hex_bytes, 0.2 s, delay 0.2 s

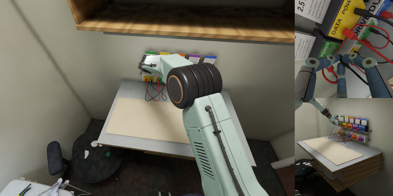R 30 531 694, 12 70 71, -10 72 -69, 11, tips 0 -19 147, 10 -1 143, -11 -1 143. Base. Head 8 50. Camera 1555, 0 77 64, 100 0 0

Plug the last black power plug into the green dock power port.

7F47D682D7DC8037FBF06800800800800800800800800800800800800800800
